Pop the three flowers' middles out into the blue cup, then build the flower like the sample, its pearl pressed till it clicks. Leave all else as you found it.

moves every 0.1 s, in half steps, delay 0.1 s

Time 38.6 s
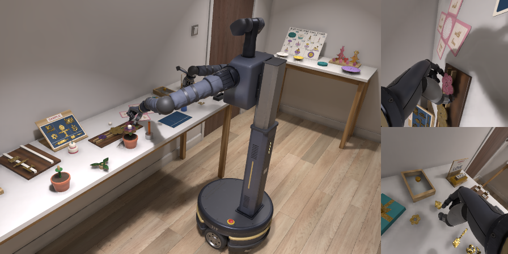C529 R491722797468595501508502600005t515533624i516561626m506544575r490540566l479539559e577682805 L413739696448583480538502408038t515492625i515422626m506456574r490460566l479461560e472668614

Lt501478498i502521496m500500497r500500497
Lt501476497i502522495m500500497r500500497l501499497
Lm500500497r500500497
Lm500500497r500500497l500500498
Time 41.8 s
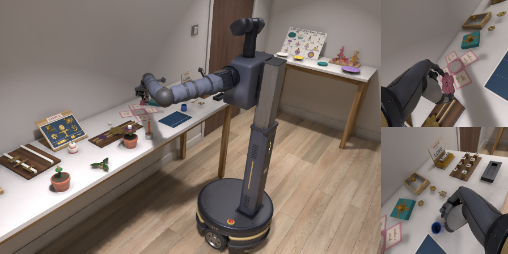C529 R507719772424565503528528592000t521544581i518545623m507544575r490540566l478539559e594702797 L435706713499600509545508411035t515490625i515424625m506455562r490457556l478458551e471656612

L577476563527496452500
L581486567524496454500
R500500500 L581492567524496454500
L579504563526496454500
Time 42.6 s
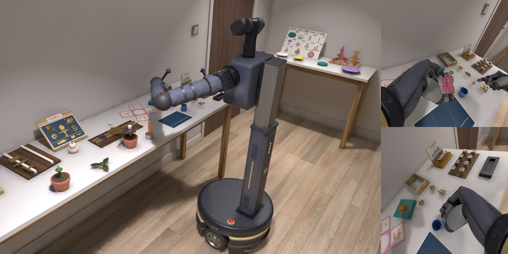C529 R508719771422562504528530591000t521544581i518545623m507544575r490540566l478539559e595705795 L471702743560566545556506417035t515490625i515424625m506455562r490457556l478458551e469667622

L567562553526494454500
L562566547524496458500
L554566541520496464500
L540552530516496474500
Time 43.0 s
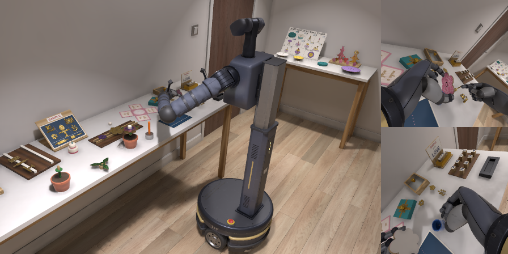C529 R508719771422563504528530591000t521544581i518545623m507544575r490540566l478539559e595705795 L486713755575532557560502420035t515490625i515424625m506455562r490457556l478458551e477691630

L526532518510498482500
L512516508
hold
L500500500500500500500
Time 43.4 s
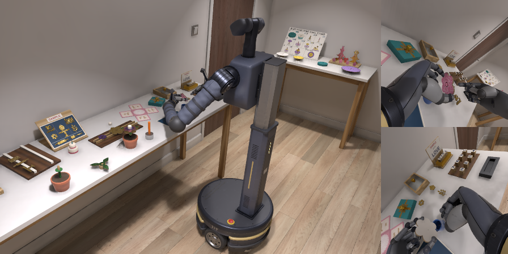C529 R508719771422562503528530591000t521544581i518545623m507544575r490540566l478539559e595705795 L493721760578516561562500421035t515490625i515424625m506455562r490457556l478458551e487705635

hold
hold
R494510494502502500500e500514484 L512508512
R486522490e498528466 L522518522
R480532484502502500500e498536458 L524530524
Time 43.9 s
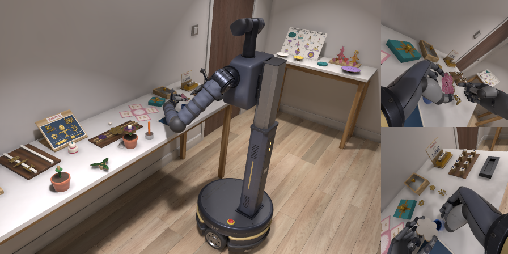C529 R508719771422562504528530591000t521544581i518545623m507544575r490540566l478539559e595706794 L493721760578516561562500421035t515490625i515424625m506455562r490457556l478458551e488706636

R478540482e496536454 L520538520
R480536484502502498500e498532454 L508536508
R484526488502502498500e500528458 L496530498
R490514492e500520470 L494518494
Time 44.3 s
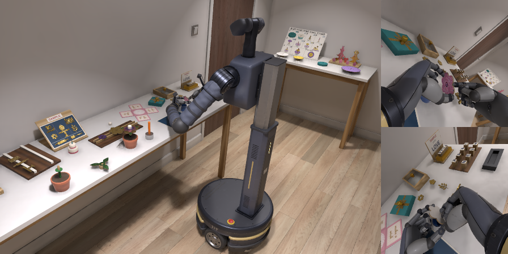C529 R504727767422563506530529591000t521544581i518545623m507544575r490540566l478539559e594713784 L498728765578516561561499421035t515490625i515424625m506455562r490457556l478458551e492710640

R494506494e502514478
R496502496e502510482
R496502496e500510482
R496502496e500510482 Lt500477497
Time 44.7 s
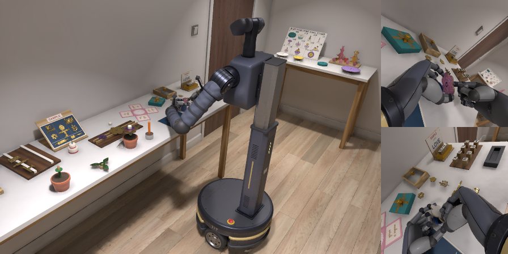C529 R501730766423563507531528591000t521544581i518545623m507544575r490540566l478539559e595717779 L497731765578516561561500421035t515490625i515424625m506455562r490457556l478458551e494711640

R496502498i500501501e500508484
R496502498e500506490
hold
Ri500501500
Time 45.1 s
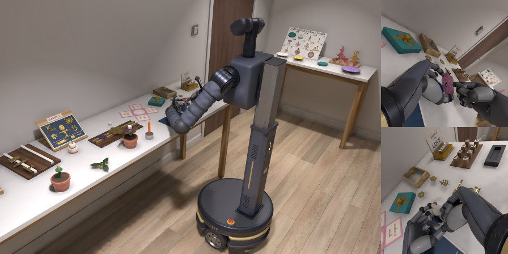C529 R501730765423563507531528591000t521544581i517547624m507544575r490540566l478539559e595719776 L497731764578516561562500421035t514490625i515424625m506455562r490457556l478458551e493711640

hold
R502498500
R510494508e514504494
R520486516e526512486
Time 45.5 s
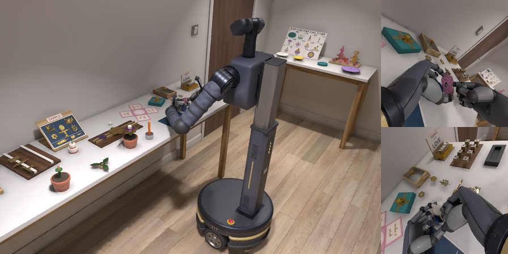C529 R501730765423563507530528591000t521544581i517548624m507544575r490540566l478539559e595719776 L497731764578516561561500421035t514490625i515424625m506455562r490457556l478458551e493711640

R528468518i500498499e526514478
R530454520e518508488
R522454516i500498500 Lt503478497
R516466512
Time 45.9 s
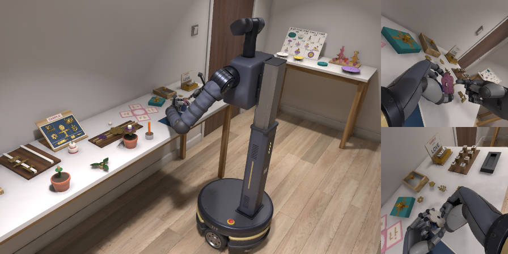C529 R506723769423563506530528591000t521544581i518546623m507544575r490540566l478539559e600721773 L497731765578516561561500421035t514490625i515424625m506455562r490457556l478458551e493711640

R508482506
R502494502i500502501
Ri500502501
R500500500
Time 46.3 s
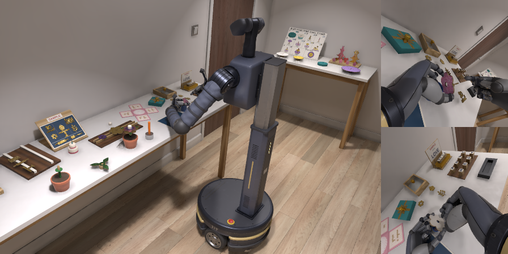C529 R508719771423563507530528591000t521544581i517547624m507544575r490540566l478539559e600721774 L497731765578516561562500421034t515489625i515424625m506455562r490457556l478458551e493711640

L500496500
L498482500
L496464498
L486448488498500506500
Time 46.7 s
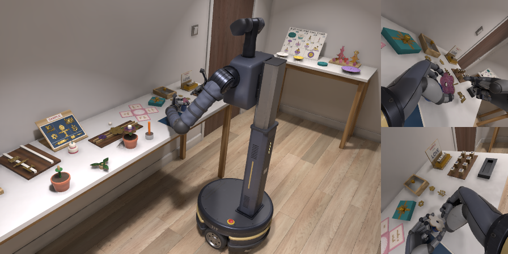C529 R508719771423563507530528591000t521544581i518548625m507544575r490540566l478539559e600721774 L496730765578516561562500421034t515489625i515425625m506455562r490457556l478458551e493711640

L472446476492502514500t500486497i501512497e440436471
L452460461484504526500i501512497e426412465
L439482451478506540500t501491498i501512497e430400463
L429498443476506546500t502491497i501512496e444402463
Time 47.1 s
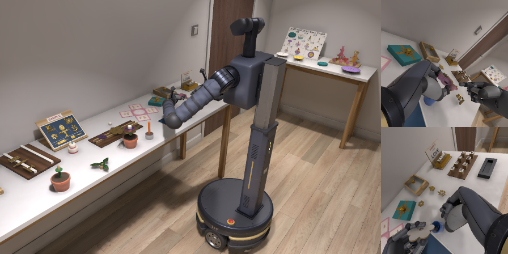C529 R508719771423563507530528591000t521544581i518548625m507544575r490540566l478539559e600721774 L490720759576528558560501420001t515466622i517445622m507455562r490457556l478458551e481697634

L425504439474506546500t503489497i502512496
L423508437474506546500t502489497
L423510437473506548500t502488497i502511496
L425510437473506548500t501487496i502511496
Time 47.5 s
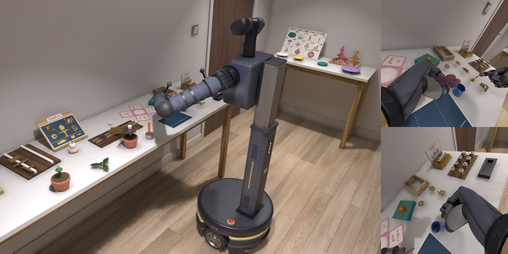C529 R508719771423563507530528591000t521544581i518548625m507544575r490540566l478539559e600720774 L473722746562563546556506417000t517464622i518451621m506455562r490457556l478458551e471678626

L425510439474504546500t501486496i502512496
L427512439474504546500i501513495
L427512439473506548500t501485495i498514494
L427512439473506548500t504485495i498515493e498470484
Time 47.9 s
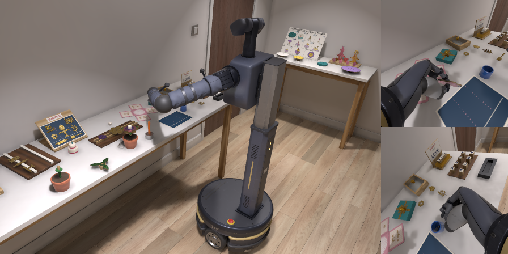C529 R508719771423563507530528591000t521544581i518548625m507544575r490540566l478539559e600720774 L456725731536589529550507414000t514462622i522452623m506455562r490457556l478458551e470668620

L427512441474506546500e500474484
L427514441474506546500t507483494e502482486
L427514439473504548500
L427516439473504548500
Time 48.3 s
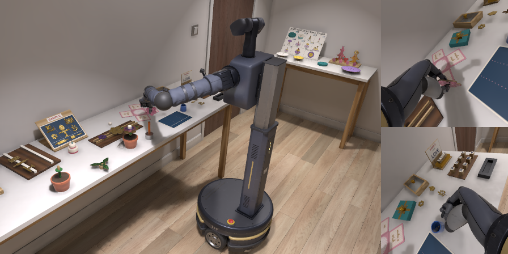C529 R508719771423563507530528591000t521544581i518548625m507544575r490540566l478539559e600720774 L440728718507599511545507411000t513463623i518452623m506455562r490457556l478458551e470663617

L429518439474506546500
L431518441474506546500
L435518445476504542500t508483494
L454524464484502530500
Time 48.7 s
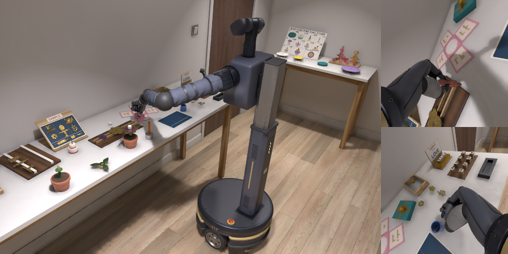C529 R508719771423563507530528591000t521544581i518548625m507544575r490540566l478539559e600720774 L420732702468594489539502408000t513463623i518452623m506455562r490457556l478458551e471663614

L476534478492502516500
L490528494
L498524496498500502500
L496526496
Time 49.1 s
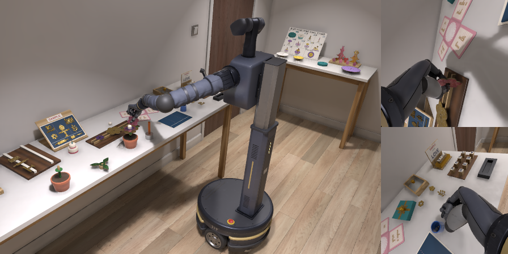C529 R508719771423563507530528591000t521544581i518548625m507544575r490540566l478539559e600720774 L414736697454587483537501407000t514464623i518452623m506455562r490457556l478458551e472665614

Lt509483494
Lt503483494
hold
L496520492
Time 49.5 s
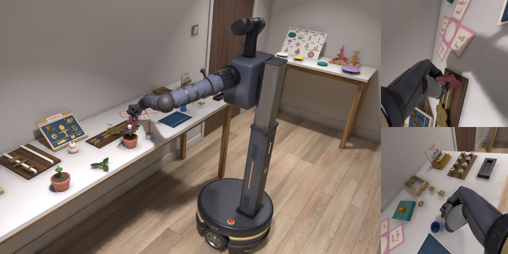C529 R509719771423563507530528591000t521544581i518548625m507544575r490540566l478539559e600720774 L414736698453587483537501407000t514463623i518452624m506455562r490457556l478458551e472665614

L496504492
L494486492
L492470496500502498500
L494458498498506498500
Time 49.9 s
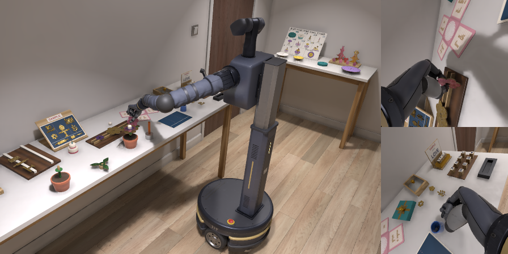C529 R508719771423563507531528591000t521544581i518548625m507544575r490540566l478539559e600721774 L413736696454587482537500407000t512463623i518452624m506455562r490457556l478458551e472665613

L494470498492518492500
L492488498486530486500
L486498496482540484500
L482500492480546482500
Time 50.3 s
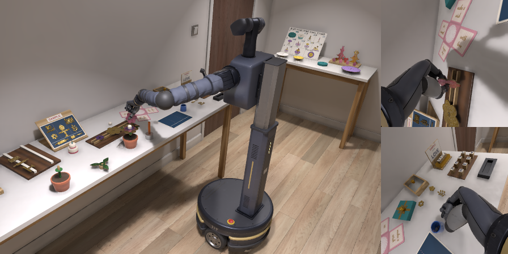C529 R508719771423563507530528591000t521544581i518548625m507544575r490540566l478539559e600720774 L412730696457588482524493403000t512463623i518452624m506455562r490457556l478458551e471660613

L482500492478546480500
L484500494478548480500t506484494
L484502494480548480500
L482502494480548482500
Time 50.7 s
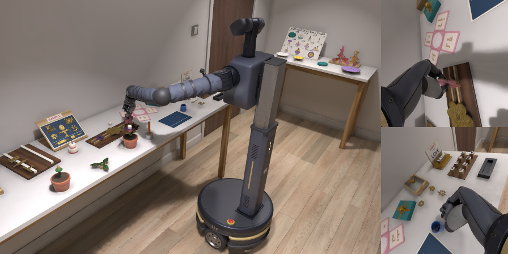C529 R508719771423563507530528591000t521544581i518548625m507544575r490540566l478539559e600720774 L408730694464591482488476404000t512463623i518452624m506455562r490457556l478458551e467659621

L482502494480544484500
L486502494482538484500
L490500496486528488500e487494560
L494500498492518494500e492494540
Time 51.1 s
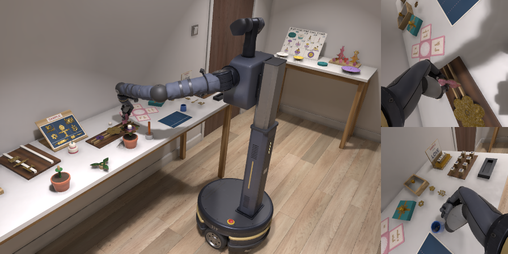C529 R508719771423563507531528591000t521544581i518548625m507544575r490540566l478539559e600720774 L405731692469593480457468415000t512463623i518452624m506455562r490457556l478458551e464661635

L496500498496510498500
hold
L500500498
hold
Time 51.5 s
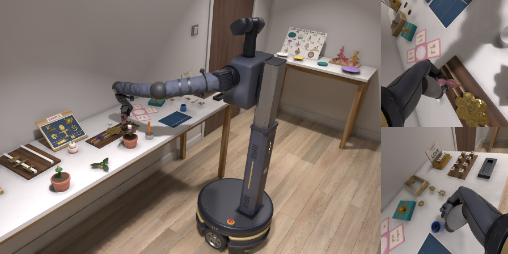C529 R508719771423563507530528591000t521544581i518548625m507544575r490540566l478539559e600720774 L404731692471593479446466423000t512463623i518452624m506455562r490457556l478458551e463660641

hold
L498498500504492498500
L498498500510486498500
L496500500516476498500
L496498498522468496500
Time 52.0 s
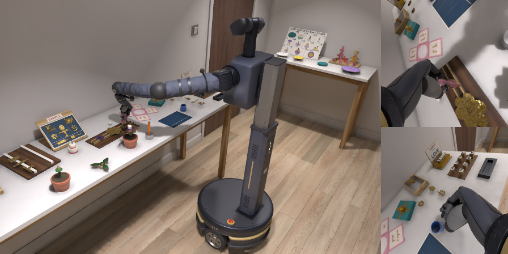C529 R508719771423563507530528591000t521544581i518548625m507544575r490540566l478539559e600720774 L403730692473594481450469419000t512463623i518451624m506455562r490457556l478458551e463660639

L496498500526462494500
L496500498526462494500
L496500498522468496500
L496500498516476498500
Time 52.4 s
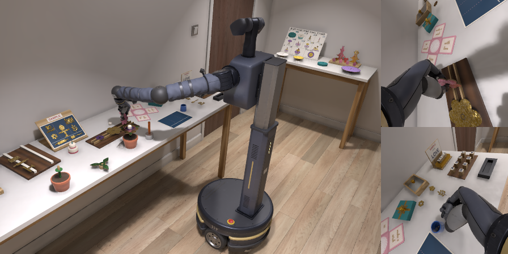C529 R508719771423563507530528591000t521544581i518548625m507544575r490540566l478539559e600720774 L403731692481598492473487405000t512463623i518452624m506455562r490457556l478458551e465662631

L498504500510486500500
L498508502504494500500t507484494
L500512502
L500512502
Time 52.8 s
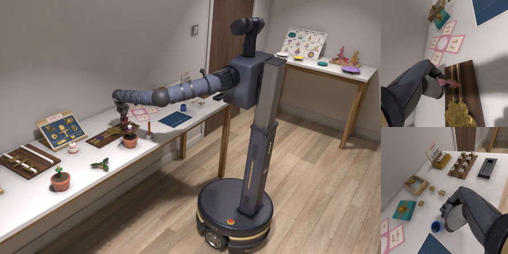C529 R508719771423563507530528591000t521544581i518548625m507544575r490540566l478539559e600720774 L402731692482598497485495401000t513463623i518451624m506455562r490457556l478458551e466664627

hold
hold
hold
Lt503492498i501508497
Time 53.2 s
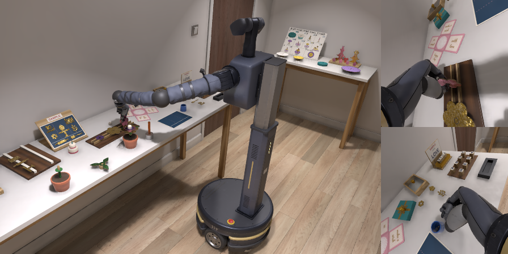C529 R508719771423563507530528591000t521544581i518548625m507544575r490540566l478539559e600720774 L402733692482598497485495401000t513463623i518451624m506455562r490457556l478458551e466665627

L500500500t499500500i500501500
Lt500501500i500499500
Lt501502500i500497500
Lt501503500i500496500
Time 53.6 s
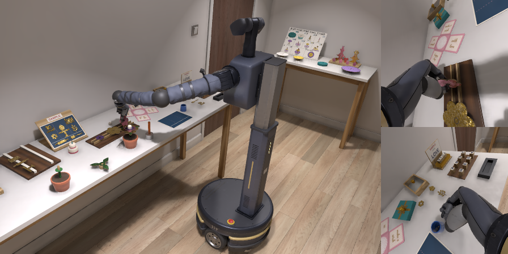C529 R508719771423563507530528591000t521544581i518548625m507544575r490540566l478539559e600720774 L402733692482598497485495401000t512465623i518450624m506455562r490457556l478458551e466665627

Lt502508500i499488500m500500502r500501502l500501501
Lt501513501i498482501m500501507r500502506l500500503
Lt501509501m500501505r500501504l500501504
Lt501505501i499491501m500501507r500503504l501503504
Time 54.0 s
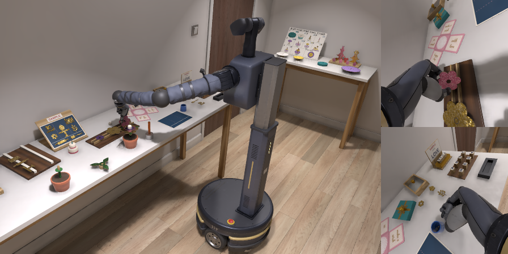C529 R508719771423563507530528591000t521544581i518548625m507544575r490540566l478539559e600720774 L402733692482598497485495401014t514475624i516435625m506456567r490458560l478459553e466665627

Lm500500505r500502504l501502504
Li499498500m500500505l501501504
hold
L502498498r500500502
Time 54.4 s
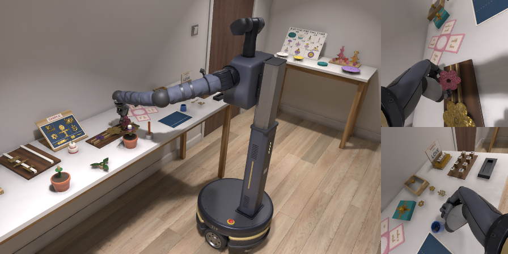C529 R508719771423563507530528591000t521544581i518548625m507544575r490540566l478539559e600720774 L402733692482598497485495401020t515478625i515429625m506456573r490460565l479461558e466665627

L506492496
L510490492
L512490492r500499500
L510492492
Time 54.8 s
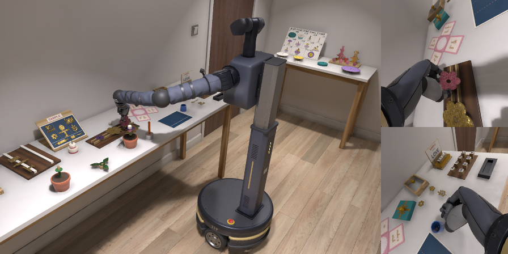C529 R508719771423563507530528591000t521544581i518548625m507544575r490540566l478539559e600720774 L403732691482598497485495401020t515478625i515428625m506456574r490460566l479461559e467664625

L510494496
L510498500
L510502504
L512502508
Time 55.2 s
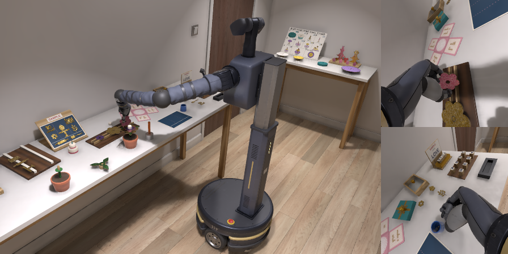C529 R508719771423563507530528591000t521544581i518548625m507544575r490540566l478539559e600720774 L406731691482598497485495401020t515478625i515428625m506456574r490460566l479461559e468663622

L512502512
L512504516e498494502
L514506518
L514502518
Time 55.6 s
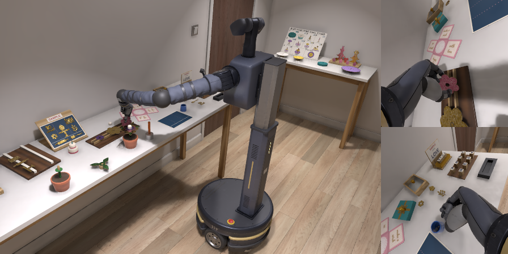C529 R508719771423563507531528591000t521544581i518548625m507544575r490540566l478539559e600720774 L408732694482598497485495401020t515478625i515428625m506456574r490460566l479461559e468662622

L514504518
L512504516
L512502516
L510498514
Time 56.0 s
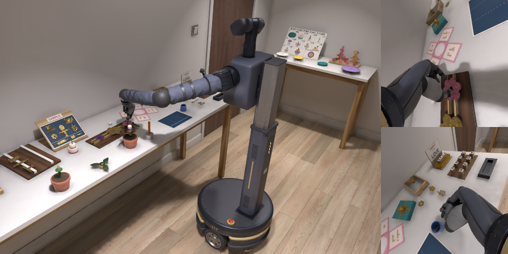C529 R508719771423563507530528591000t521544581i518548625m507544575r490540566l478539559e600721774 L411732698482598497485495401020t515478625i515428625m506456574r490460566l479461559e467663623

L508492512
L508484510
L506478506
L504476504
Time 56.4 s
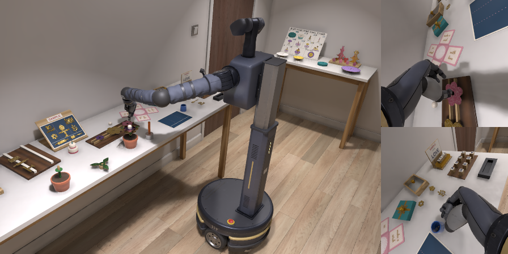C529 R508719771423563507530528591000t521544581i518548625m507544575r490540566l478539559e600721774 L413730700482598497485495401020t515478625i515428625m506456574r490460566l479461559e467662623

L502478502
L500484500
hold
hold
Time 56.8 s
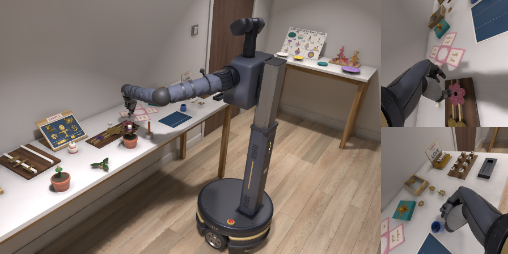C529 R508719771423563507530528591000t521544581i518548625m507544575r490540566l478539559e600721774 L413726701482598497485495401020t515478625i515428625m506456574r490460566l479461559e467660622

hold
R502500494498500500500 L496500496500492502500t500508500i500492500
R504502488498498502500 L492500490498484504500t500517500i500484500
R506502486498498502500 L488500484496472506500t500524500i500477500
R506502488498498502500 L484502480494462508500t500526499i500475499
